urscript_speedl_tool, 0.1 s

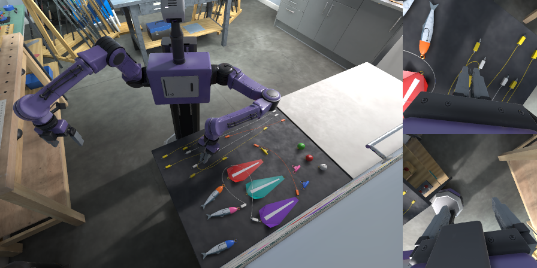R -557 661 436, 0 100 0, -100 0 -6, 94. L 18 842 457, -22 94 -27, -78 0 63, 11. Base. Camera 934, 0 81 59, 100 -1 0

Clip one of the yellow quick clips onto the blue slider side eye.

speedl(in_tool([0.000, 0.000, 0.000, 0.00, 0.00, 0.00]), a=5) # right
rq_move(0) # right
speedl(in_tool([-0.180, -0.139, -0.065, 0.16, 0.00, -0.46]), a=5) # left
rq_move(255) # left
set_base([0.000, 0.000, 0.00])
